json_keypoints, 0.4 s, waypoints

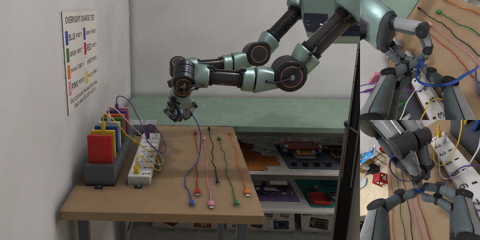R 589 3 1003, -4 72 -70, 90 -29 -34, 8, tips 0 -14 129, 12 13 131, -12 10 131. L 599 22 1026, 5 -69 -73, -60 56 -57, 1, tips 0 10 147, 12 -11 147, -12 -6 147. Base. Camera 644 1406 1398, -3 -96 -27, -100 3 1
{"right": {"points": [592.9, -82.4, 1086.7, 575.9, 7.5, 1007.8, 601.4, -0.7, 998.1], "thumb": [0.0, -14.1, 129.3], "index": [11.5, 13.1, 130.8], "middle": [-11.5, 9.9, 130.5]}, "left": {"points": [593.6, 104.1, 1113.5, 593.0, 27.8, 1020.4, 605.7, 15.7, 1032.6], "thumb": [0.0, 10.0, 146.5], "index": [11.5, -11.1, 147.2], "middle": [-11.5, -5.9, 147.1]}, "base": [0.0, 0.0, 0.000]}

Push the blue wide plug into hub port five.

{"right": {"points": [593.3, -81.8, 1086.6, 580.0, 6.9, 1006.3, 597.9, 1.1, 999.4], "thumb": [0.0, -8.1, 126.1], "index": [11.5, 4.5, 126.6], "middle": [-11.5, 7.1, 129.1]}, "left": {"points": [593.4, 102.7, 1111.7, 593.3, 25.7, 1019.0, 605.2, 14.5, 1030.5], "thumb": [0.0, -14.5, 132.2], "index": [11.5, 7.6, 137.9], "middle": [-11.5, 12.4, 137.2]}, "base": [-0.1, -0.2, 0.000]}
